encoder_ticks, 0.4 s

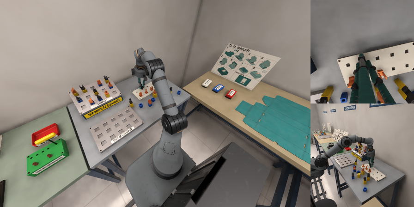R joints 55 -40 48 56 -20 80 -69, 650 -253 47, 15 0 -99, 51 -86 8, 26. Torso joints 702. Base. Camera 1 119 653, 51 -42 -75, -64 -77 0
2673,1596,2598,2686,1816,2953,1261,26,702,0,0,2048

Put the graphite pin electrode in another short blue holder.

2699,1538,2463,2781,1793,2998,1292,16,702,0,0,2048
